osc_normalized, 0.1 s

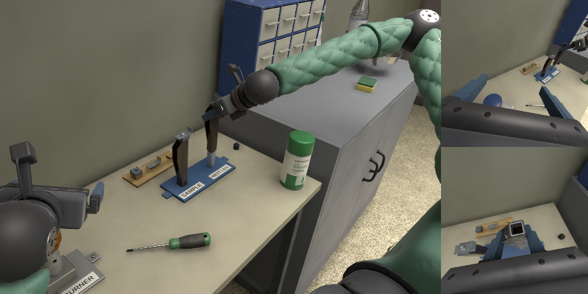R 735 33 205, 72 21 -66, 27 -96 0, 42. L 499 493 284, 84 -38 -39, -46 -88 -13, 110. Camera -11 545 674, 68 -50 -54, -56 -83 7

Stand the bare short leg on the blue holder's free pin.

[0.002, 0.000, -0.017, 0.000, 0.000, 0.000, 0.42, 0.000, 0.000, 0.000, 0.000, 0.000, 0.000, -1.00]
